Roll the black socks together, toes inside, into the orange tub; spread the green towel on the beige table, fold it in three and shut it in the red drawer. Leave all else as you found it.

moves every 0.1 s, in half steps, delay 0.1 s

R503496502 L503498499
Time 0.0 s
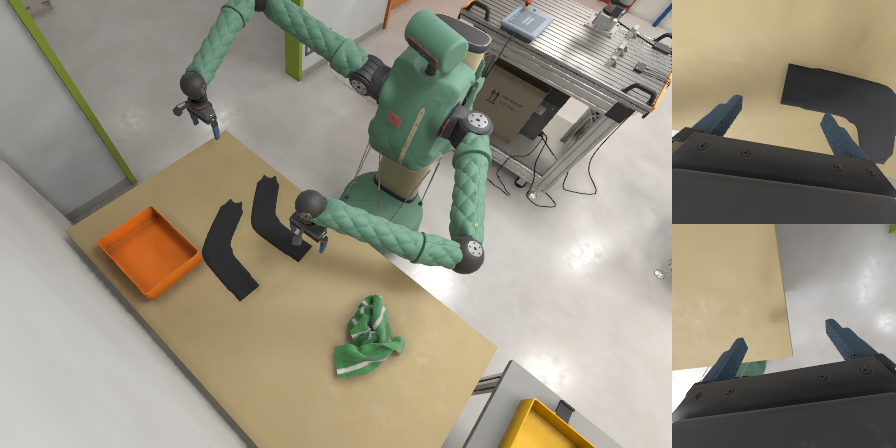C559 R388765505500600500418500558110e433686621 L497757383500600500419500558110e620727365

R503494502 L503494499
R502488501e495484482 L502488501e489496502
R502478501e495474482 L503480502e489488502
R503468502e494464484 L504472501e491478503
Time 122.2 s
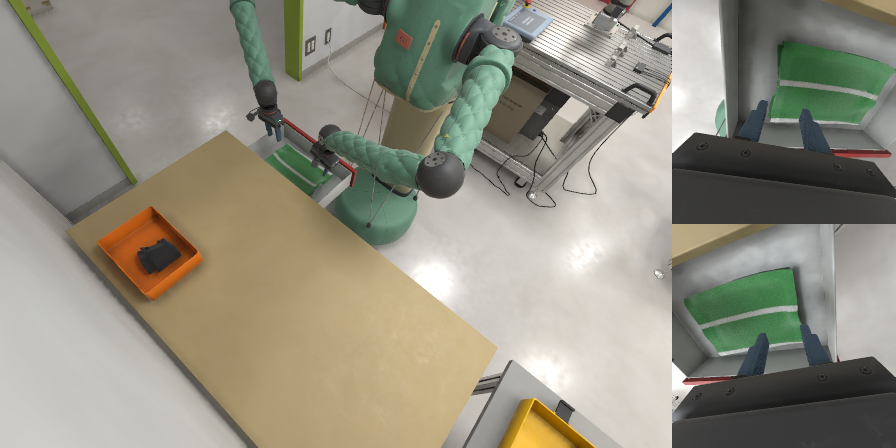C559 R455778516512599490425516565045e418666630 L505778477488599509426485566045e579661387

R433438492504500505500e500474503 L508482577482498507485
R417448489504500505500 L510500592481498508500
R411452489504500505500 L512508597479498510494
R411456489505500506500 L515510600479498510500
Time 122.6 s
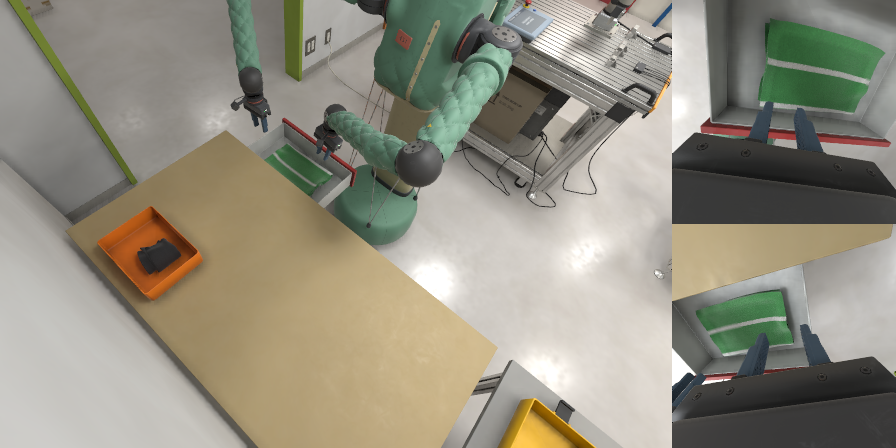C559 R439763514509599492425512565045e419660634 L507773494483598496426489566024e566660394

R409452489505500506505 L515506600479498510500
R409452489505500506500 L514506599478496511500
R409452489505500506500 L514508599478496511496
R410452487504500507500e491484474 L514512596479498510500
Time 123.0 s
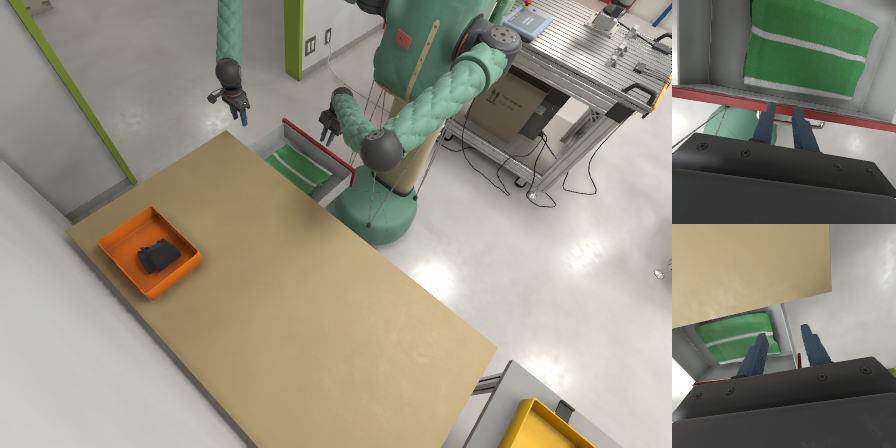C559 R419754512506600496424507565050e419658634 L509776515476595481425494566020e546670411

R411454489504500507500 L513520586481498508500
R414454489504500507500 L512540563482498507500e448560587
R421458488504500505500 L511564541485498507500e487596556
R440466488504500505500 L510584523491500505500e507600536
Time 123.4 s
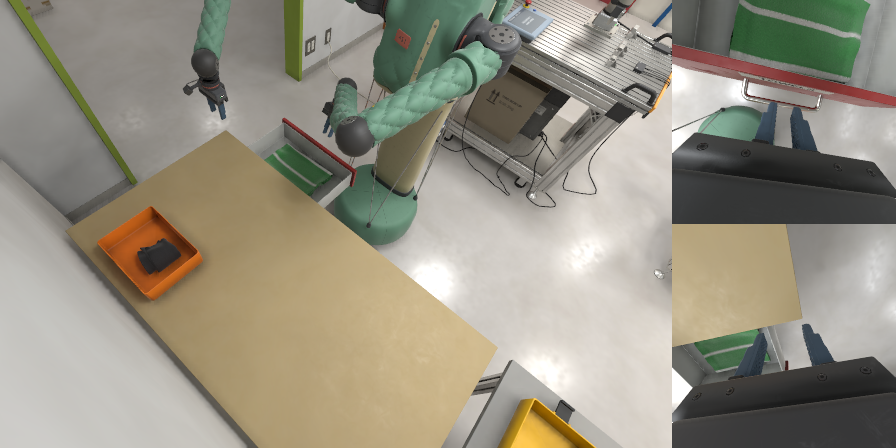C559 R400745510502600499424502565050e418654631 L511782531471590468424499565020e529681432

R464478492 L512594511e515586527
R483486499 L509598508498500501500e534600513
L509592508e541596507
L509568508e526562509
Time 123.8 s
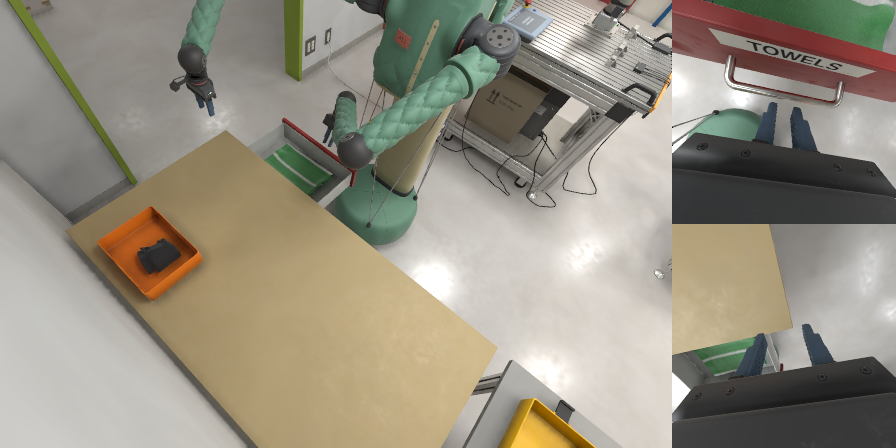C559 R392742509501600500424500565050e417653628 L513803534470588465424500565020e533702438

L505540506e508526509
R503498500 L504522502e504512505
L503506500e502504499
hold
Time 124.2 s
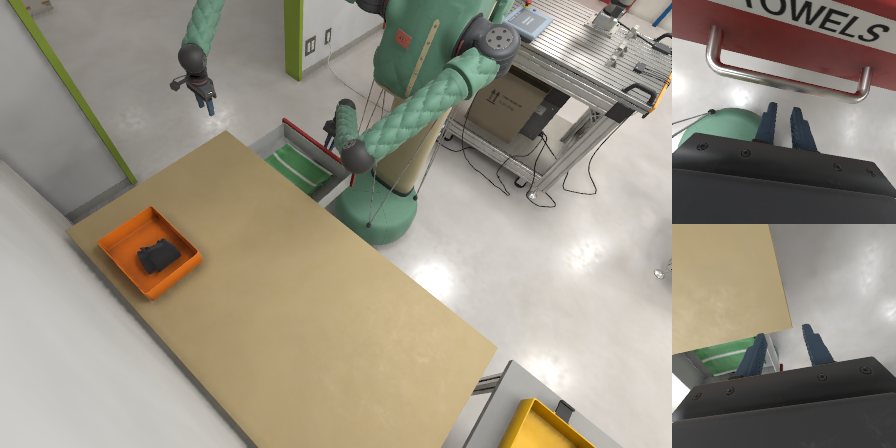C559 R392742509500600500424500565050e417653629 L513811535469588465424500565020e536711440

hold
hold
hold
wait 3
Re496512493 L498498494
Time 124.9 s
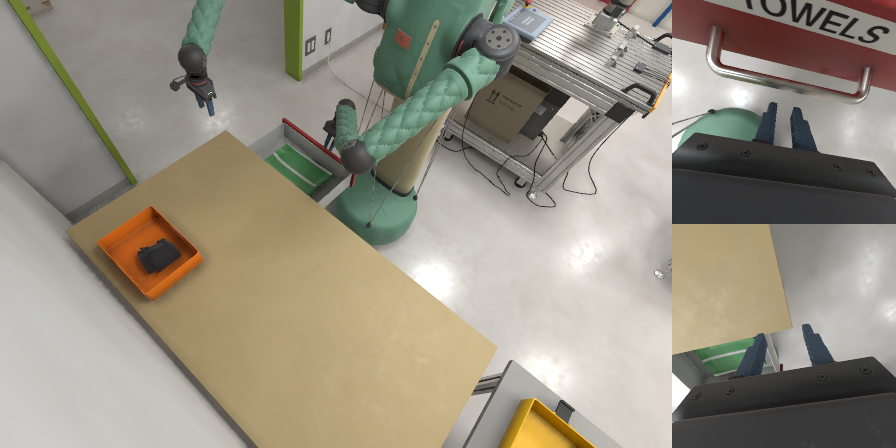C559 R392742509500600500424500565050e417653628 L513811535469588465424499565020e536711440

L492498488
L485498479
R503492500 L478496471
R504496502 L472498464
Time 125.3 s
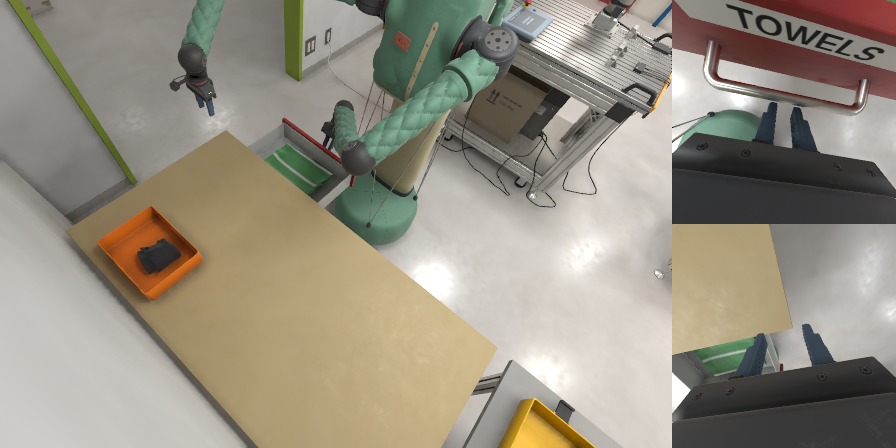C559 R392742509500600500424500565050e417654629 L511811532469588465424499565020e536710438

L465498456
L453498443
L443498428
L437498420
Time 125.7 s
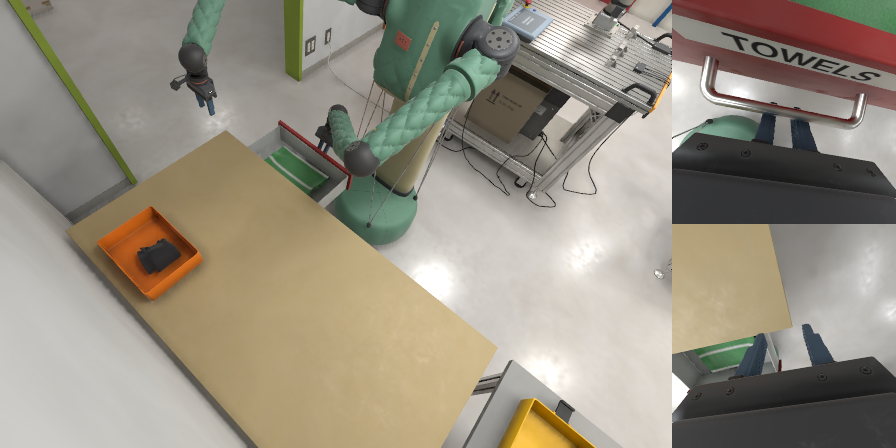C559 R393741509500600500424500565050e417654629 L503811523469589465424499565021e538705433

L434498420
L434498420
L435496421
L435496421
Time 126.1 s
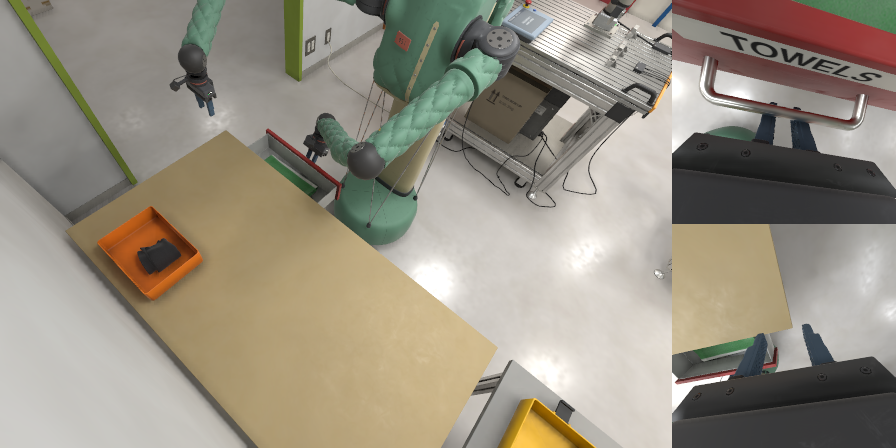C559 R392742509500600500424500565050e417654629 L491811508470589465423499564021e540698426

L435496418
L438496421
L439494423
L447494435
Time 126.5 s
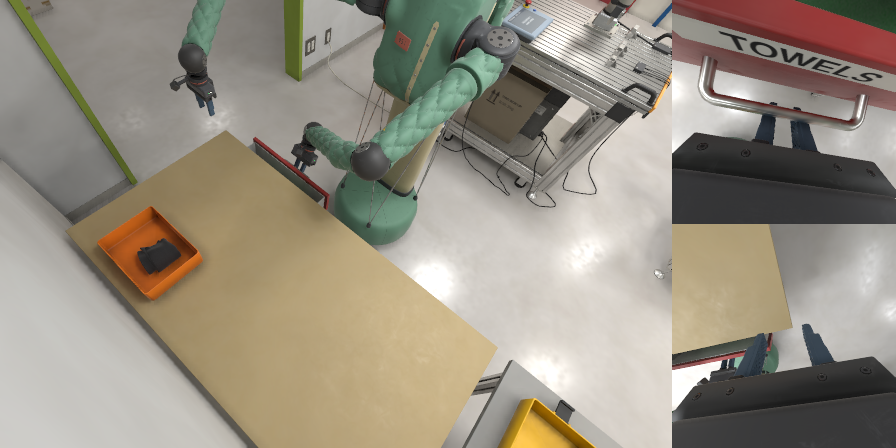C559 R392742509500600500424500565050e417654629 L478812493470589465423499564020e542692420

L455494444
L465494456
L472494464
L475494468
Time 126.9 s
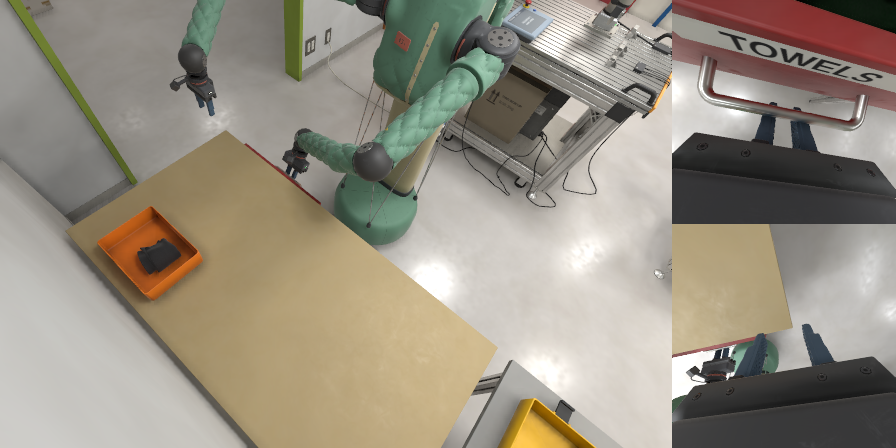C559 R392742509500600500424500565050e417654629 L471812485469589465423499564021e544689418

L477494470
L481494474
L487494482
L492494488
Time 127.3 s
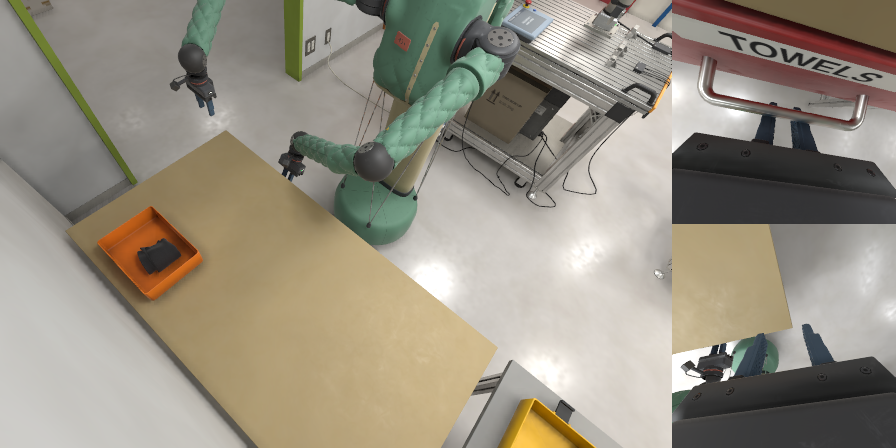C559 R392742509500600500424500565050e417654629 L467812480469589465424499564021e544688417

hold
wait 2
L495494491
L494494490
L492494488
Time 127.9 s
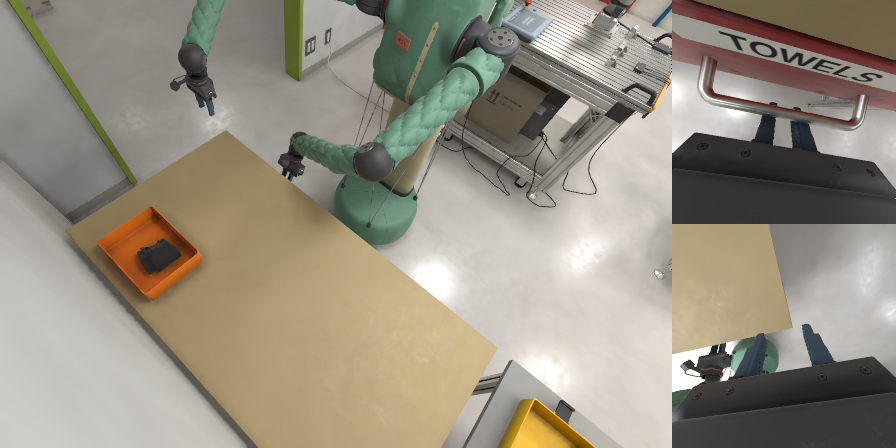C559 R392742509500600500424500565050e417654629 L466812479469589465424499564020e544688417

L491494487
L491494487
L490494485
L488494484
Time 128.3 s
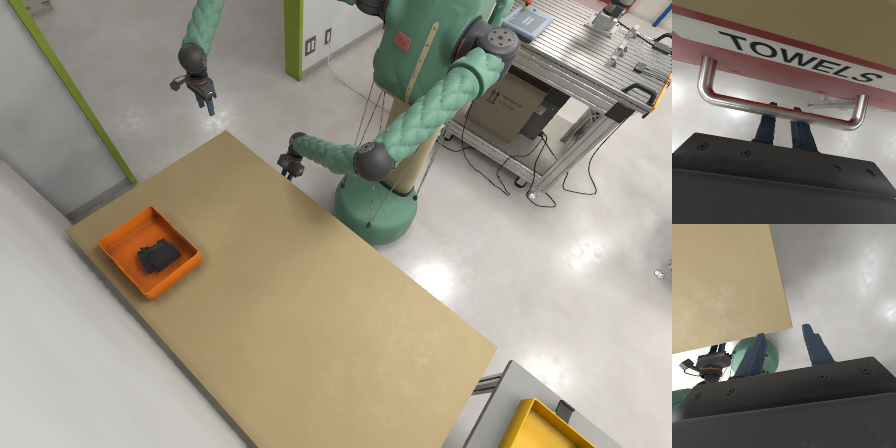C559 R392742509500600500424500565050e417654629 L466812479469589465423499564021e544688417

L503496500500502500500
hold
hold
L502496499
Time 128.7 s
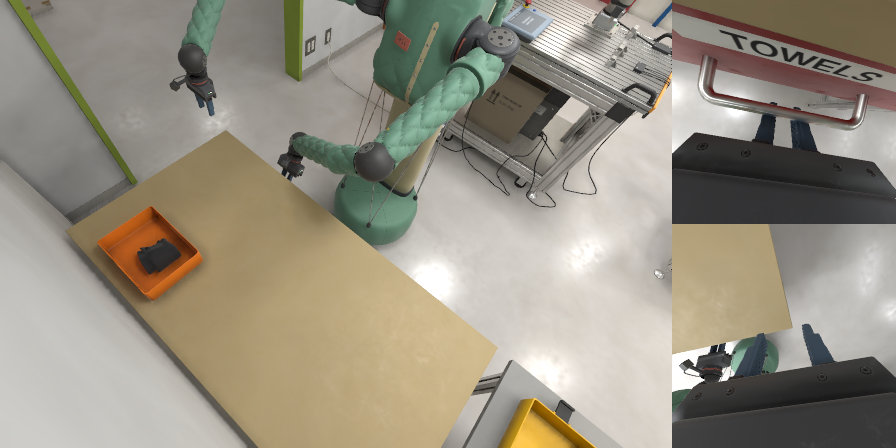C559 R392742509500600500424500565050e417654629 L466812479469589465424499564020e544688416

hold
hold
L508494506497502500500
L516494515
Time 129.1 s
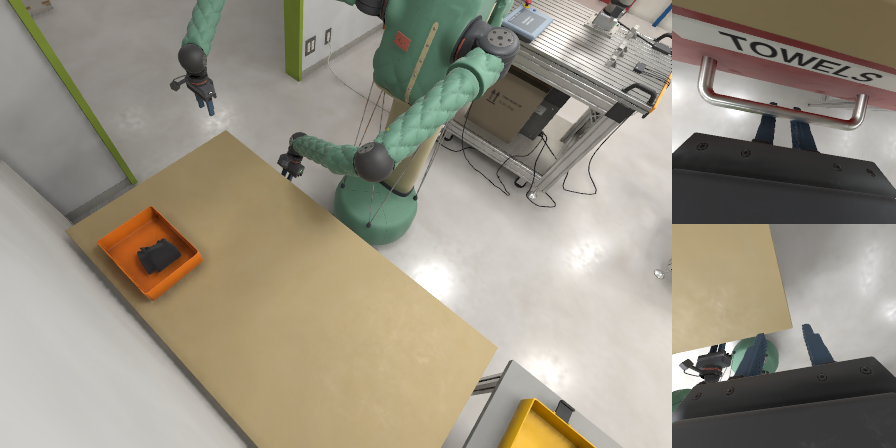C559 R392742509500600500424500565050e417654629 L466812479469589465424499565020e544688416

L530494535
L544490549500500500524
L552478561
L555462561500500500540
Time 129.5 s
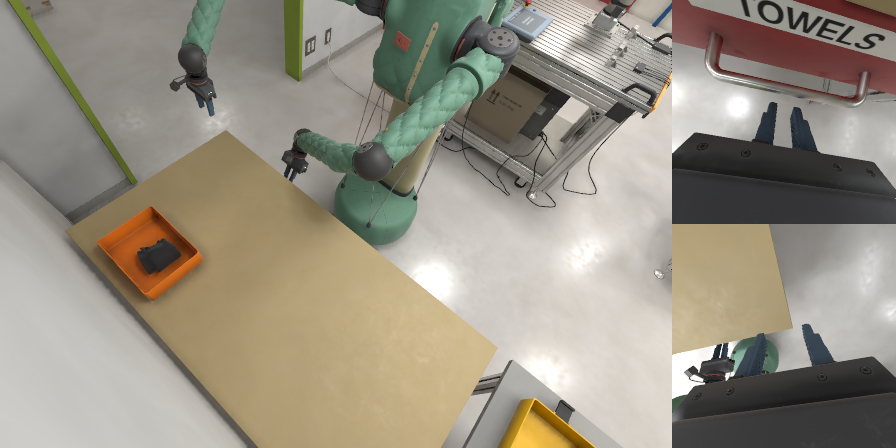C559 R392742509500600500424500565050e417654629 L471811485469588465424499565020e544689417

L550442555500500500535
L543424547500500500536
L530410535
L520408523
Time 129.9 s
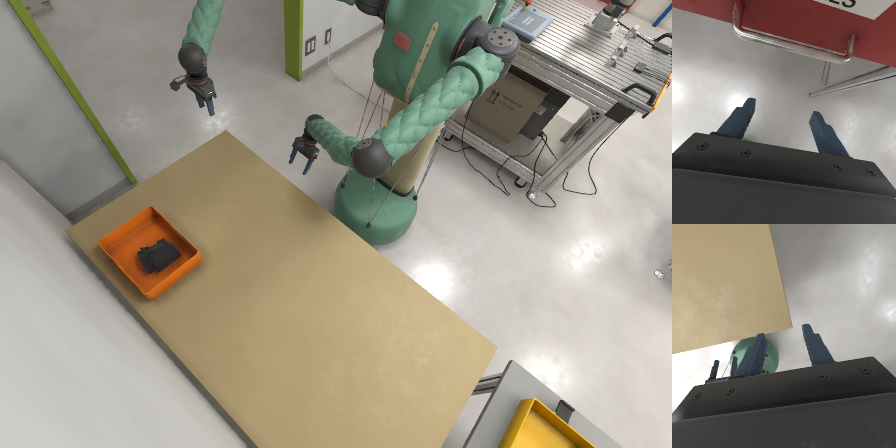C559 R392742509500600500424500565050e417654629 L481799497469588465424499565087e542685418

L512420514
L508436509
L505462503
L503486500
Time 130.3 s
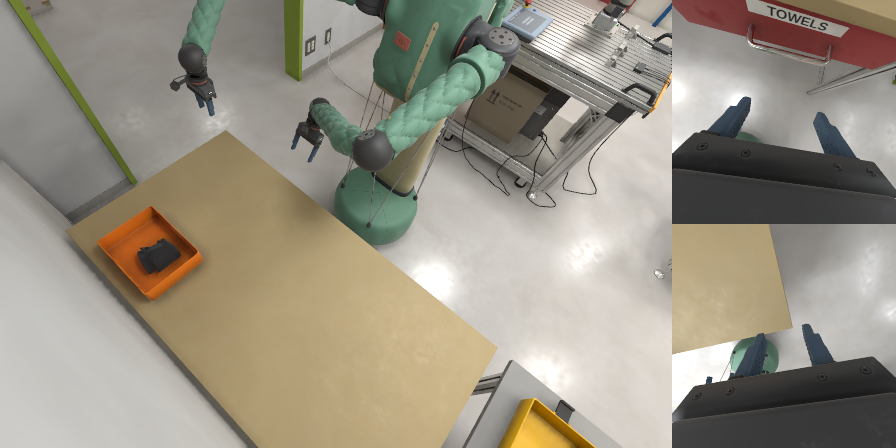C559 R392742509500600500424500565050e417654629 L484783500469588465424499565088e541675416

hold
hold
hold
hold
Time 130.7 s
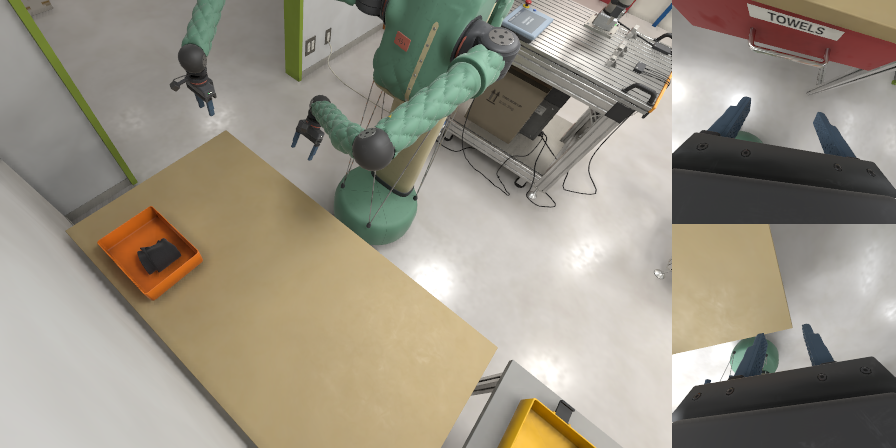C559 R392742509500600500424500565050e417654629 L484781500469588465424499565088e541674416

hold
hold
hold
hold
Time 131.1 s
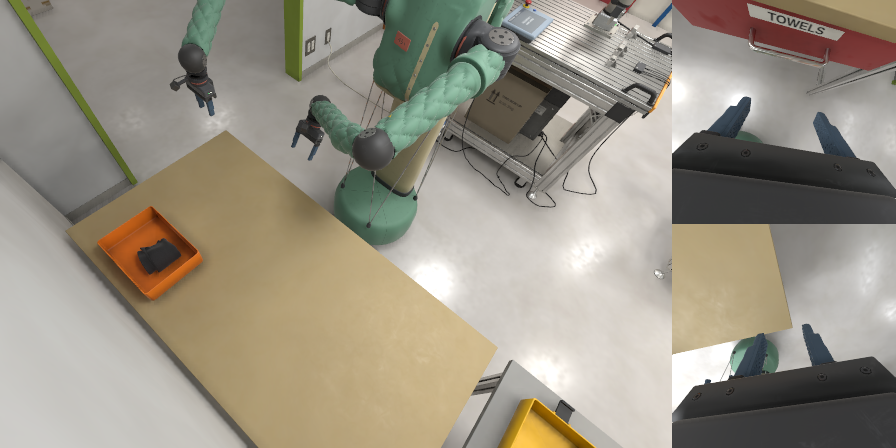C559 R392742509500600500424500565050e417654629 L484781500469588465424499565088e541674416

hold
hold
hold
hold
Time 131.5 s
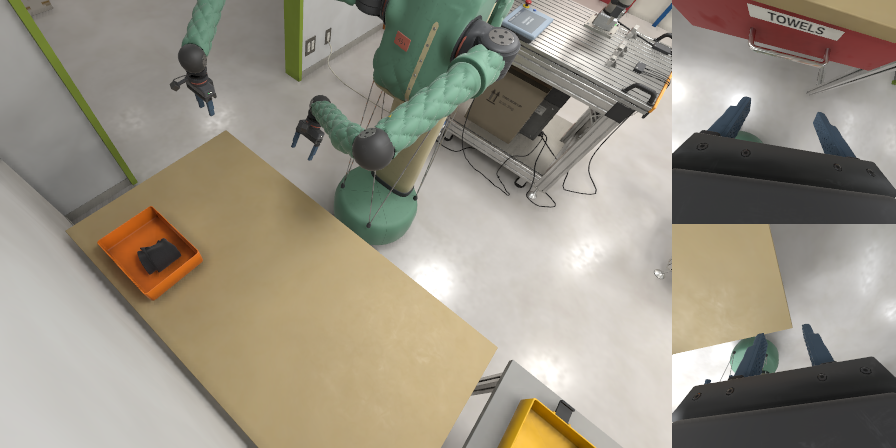C559 R392742509500600500424500565050e417654629 L484781500469588465424499565088e541674416

done
